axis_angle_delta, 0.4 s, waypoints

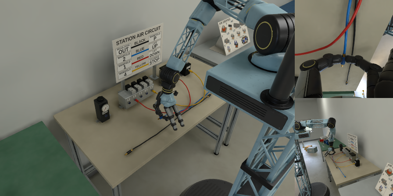R 483 119 56, -4 18 -98, -100 -3 4, 5, tips 0 -16 157, 30 127 155, 0 12 159, -30 126 155. Base. Camera -213 828 1008, 59 -50 -63, -65 -76 0

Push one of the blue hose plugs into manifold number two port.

position: -2.0 -0.8 4.6; rotation: 0.01 0.08 -1.00 22.7; gripper: 0.0; thumb: 0.0 1.7 -1.0; index: 0.0 0.0 0.0; middle: 0.0 -2.6 -1.7; ring: 0.0 0.1 -0.1
base: 0.0 0.0 0.0
